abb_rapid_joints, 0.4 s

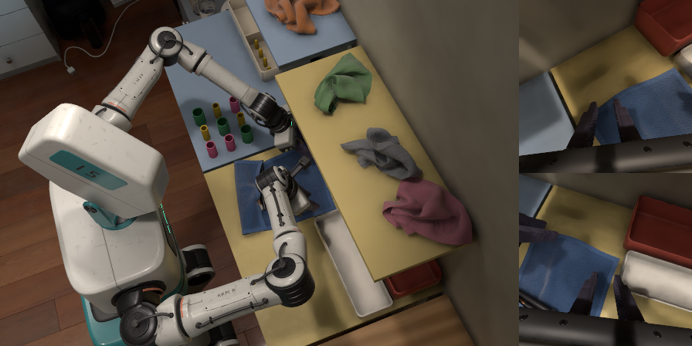R joints 102 9 -113 96 74 -63 84, 518 18 78, 41 7 -91, 17 -99 0, 32. L joints 98 43 -119 96 -105 41 -141, 590 188 43, 44 -20 -88, -40 -91 1, 32. Torso joints 301. Base. Camera 267 -600 1515, 9 46 -88, 93 -35 -9
T_ROB_R: MoveAbsJ [102.0,9.4,-113.2,96.1,73.5,-63.0,83.7], vmax, fine, tool0;
T_ROB_R: g_MoveTo 32.3;
T_ROB_L: MoveAbsJ [98.2,43.0,-119.0,96.2,-105.2,41.4,-141.3], vmax, fine, tool0;
T_ROB_L: g_MoveTo 32.0;
Set_torso [301.4];
Set_base [0.0,0.0,0.0];

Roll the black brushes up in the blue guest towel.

T_ROB_R: MoveAbsJ [95.3,3.5,-116.5,80.5,68.2,-54.7,78.2], vmax, fine, tool0;
T_ROB_L: MoveAbsJ [96.9,42.8,-119.3,95.6,-107.7,39.6,-140.3], vmax, fine, tool0;
Set_torso [303.0];
Set_base [0.2,0.0,0.0];
